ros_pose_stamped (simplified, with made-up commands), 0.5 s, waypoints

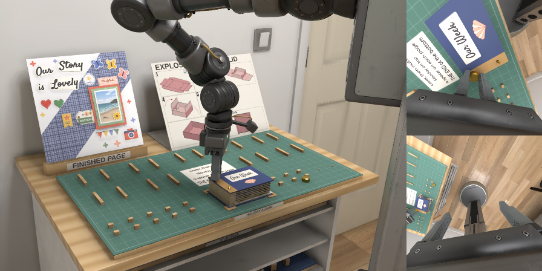R 304 -87 1318, 0 0 -100, 0 -100 0, 110. L 210 463 917, 0 0 -100, -99 -11 0, 21. Base. Camera -842 189 1448, 89 27 -37, 30 -95 3
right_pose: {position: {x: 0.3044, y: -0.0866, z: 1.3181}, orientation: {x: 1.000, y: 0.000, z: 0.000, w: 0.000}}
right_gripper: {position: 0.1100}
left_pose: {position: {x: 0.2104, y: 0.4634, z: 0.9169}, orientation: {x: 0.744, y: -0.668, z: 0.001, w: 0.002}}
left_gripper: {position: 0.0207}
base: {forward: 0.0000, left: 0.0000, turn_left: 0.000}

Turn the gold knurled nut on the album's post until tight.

right_pose: {position: {x: 0.3043, y: -0.0865, z: 1.3180}, orientation: {x: 1.000, y: 0.000, z: 0.000, w: 0.000}}
left_pose: {position: {x: 0.2108, y: 0.4642, z: 0.9161}, orientation: {x: 0.631, y: -0.776, z: 0.001, w: 0.002}}
left_gripper: {position: 0.0357}
base: {forward: -0.0002, left: 0.0000, turn_left: 0.000}
